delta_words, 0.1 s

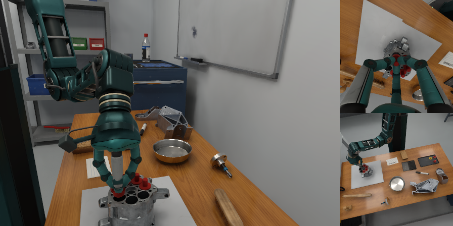R -99 287 387, 0 100 0, -23 0 97, 6, tips 0 -12 151, 10 6 151, -9 5 151. Base. Camera 427, 1 31 95, 100 -3 0

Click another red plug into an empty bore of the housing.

R down 6 tipaway 0 open 17t500525485i471481475m529483477 B500500500
